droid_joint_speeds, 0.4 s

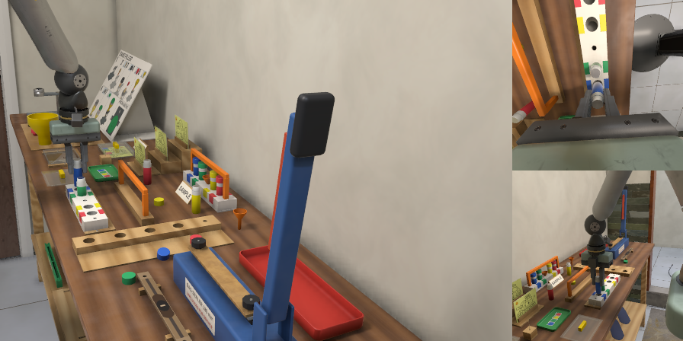R joints 3 22 14 132 -12 27 -68, 401 65 86, 0 0 -100, -100 1 0, 21. Torso joints 483. Base. Camera 191 -1245 537, 45 83 -33, 88 -47 5

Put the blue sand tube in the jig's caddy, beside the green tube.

[-0.02, 0.07, -0.03, 0.01, -0.05, -0.07, 0.01, 0.85, 0.000, 0.000, 0.000, 0.000]
